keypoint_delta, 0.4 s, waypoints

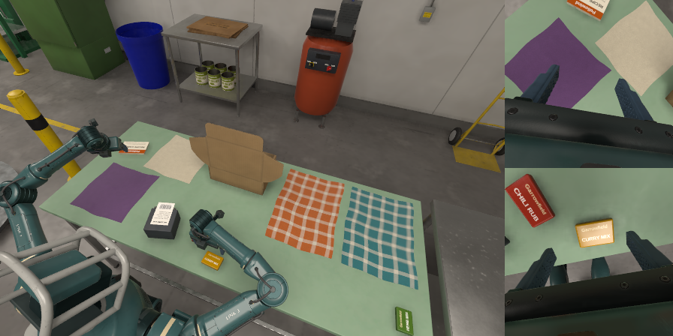R -146 930 433, 2 100 5, 93 0 -37, 104. L -571 746 769, -14 83 54, 97 1 23, 83. Base. Camera 1857, 2 74 68, 100 -2 0

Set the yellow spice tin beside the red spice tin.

R492538465519494544515495534 L612552450527521442533521489 B500500500
